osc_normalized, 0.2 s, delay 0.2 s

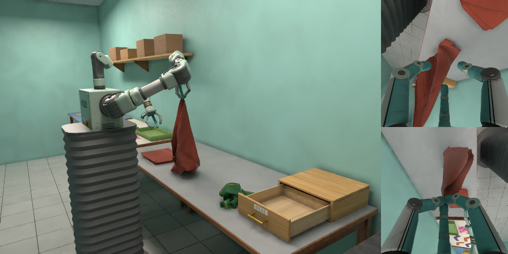R 506 -104 531, 22 13 -97, -70 71 -7, 0, tips 0 -7 142, 8 3 142, -6 2 142. L 456 215 310, 10 -56 -82, 52 73 -44, 60, tips 0 38 146, 33 -19 147, -33 -19 147. Base. Camera -366 -1632 691, 51 84 -20, 85 -52 -3

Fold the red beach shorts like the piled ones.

[0.000, 0.000, 0.000, 0.000, 0.000, 0.000, 0.63, 0.000, 0.000, 0.000, 0.000, 0.000, 0.000, 0.000, 0.000, 0.000, 0.000, 0.000, 0.000, 0.000, 0.000, 0.000, 0.16, 0.000, 0.000, 0.000, 0.000, 0.000, 0.000, 0.000, 0.000, 0.000, 0.000, 0.000, 0.000]
